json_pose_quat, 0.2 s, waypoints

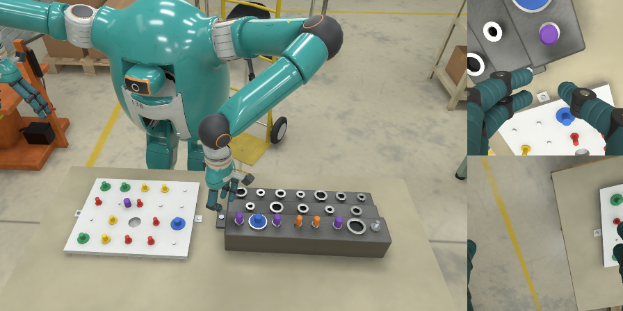R 340 -285 276, 0 0 -100, 0 100 0, 126, tips 0 -75 146, 12 74 147, -12 74 147. L 424 301 144, -5 3 -100, 96 -26 -5, 23, tips 0 21 145, 12 -20 147, -12 -19 147. Base. Camera 960 456 830, -71 -17 -69, -23 97 0
{"right": {"position": [0.340, -0.285, 0.276], "rotation": [0.001, 0.000, 1.000, 0.000], "gripper": 0.126, "thumb": [0.000, -0.075, 0.146], "index": [0.012, 0.074, 0.147], "middle": [-0.012, 0.074, 0.147]}, "left": {"position": [0.424, 0.301, 0.144], "rotation": [0.027, -0.794, -0.607, 0.009], "gripper": 0.023, "thumb": [0.000, 0.021, 0.145], "index": [0.012, -0.020, 0.147], "middle": [-0.012, -0.019, 0.147]}, "base": [0.000, 0.000, 0.000]}

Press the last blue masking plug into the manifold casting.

{"left": {"position": [0.429, 0.251, 0.123], "rotation": [0.024, -0.794, -0.607, 0.010]}}
